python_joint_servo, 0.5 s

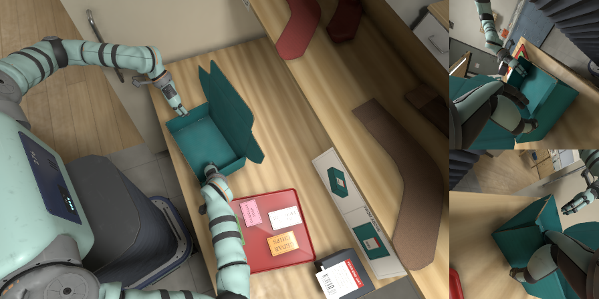R joints 51 47 -77 104 58 -40 -8, 428 -75 27, 38 -6 -92, 4 100 -5, 30, tips 13 18 104, 18 61 105, 4 60 105. L joints 30 54 -35 108 100 -68 -39, 434 177 111, 29 -4 -96, 1 100 -4, 30, tips 12 -18 104, 18 -60 105, 4 -60 105. Torso joints 348. Base. Camera 281 -315 912, 23 33 -92, 85 -53 2
right.servo_j([0.895, 0.821, -1.343, 1.817, 1.019, -0.700, -0.144])
right.gripper.move(0.030)
right.move_thumb(0.013, 0.018, 0.104)
right.move_index(0.018, 0.061, 0.105)
right.move_middle(0.004, 0.060, 0.105)
left.servo_j([0.520, 0.946, -0.613, 1.887, 1.742, -1.189, -0.675])
left.gripper.move(0.030)
left.move_thumb(0.012, -0.018, 0.104)
left.move_index(0.018, -0.060, 0.105)
left.move_middle(0.004, -0.060, 0.105)
torso.move(0.348)
base.move(0.000, 0.000, 0.000)

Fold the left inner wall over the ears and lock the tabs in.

right.servo_j([0.895, 0.819, -1.343, 1.816, 1.017, -0.701, -0.142])
right.move_index(0.018, 0.060, 0.105)
left.servo_j([0.519, 0.908, -0.569, 1.636, 2.173, -1.296, -0.890])
left.move_thumb(0.012, -0.017, 0.104)
left.move_index(0.018, -0.061, 0.105)
